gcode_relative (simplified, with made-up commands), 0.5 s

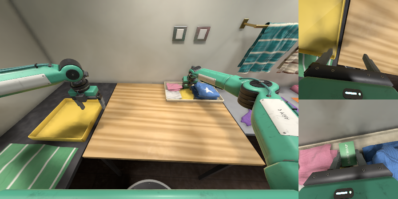R 881 -330 807, 46 -2 -89, -4 -100 0, 45. L 495 298 944, 1 -1 -100, 3 -100 1, 100. Base. Head 0 43. Camera 139 1 1333, 73 0 -69, 0 -100 0

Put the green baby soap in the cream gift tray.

T1 G91 G1 X-0.1 Y0.1 Z-4.2 A0.0 B0.0 C0.0 S59.8
